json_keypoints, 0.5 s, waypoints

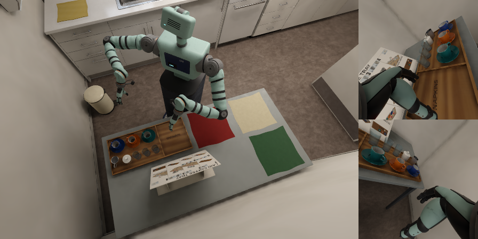R 402 -293 1004, -5 0 -100, 100 0 -5, 72, tips 13 -3 105, 18 81 105, 3 82 106. L 410 134 991, 0 0 -100, -100 1 0, 80, tips 13 6 104, 18 -85 105, 3 -86 105. Base. Camera 767 379 2066, -35 -19 -92, -45 89 -2
{"right": {"points": [408.0, -294.0, 1124.1, 356.1, -293.3, 1006.5, 447.8, -293.5, 1001.9], "thumb": [12.9, -3.1, 104.7], "index": [17.9, 81.3, 105.3], "middle": [3.3, 81.6, 105.6]}, "left": {"points": [410.1, 134.2, 1111.1, 360.0, 134.5, 991.2, 459.5, 134.0, 990.9], "thumb": [12.9, 6.4, 104.1], "index": [17.9, -85.4, 105.0], "middle": [3.1, -86.0, 105.4]}, "base": [0.0, 0.0, 0.000]}

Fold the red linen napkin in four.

{"right": {"points": [409.1, -295.3, 1123.6, 356.9, -294.4, 1006.1, 448.9, -294.6, 1001.4], "thumb": [13.0, -3.0, 104.7], "index": [17.9, 81.4, 105.3], "middle": [3.4, 81.7, 105.6]}, "left": {"points": [411.2, 133.0, 1111.0, 360.9, 133.5, 991.2, 460.6, 133.0, 990.8], "thumb": [12.9, 6.6, 104.0], "middle": [3.1, -85.6, 105.4]}, "base": [-4.6, 11.6, 0.105]}
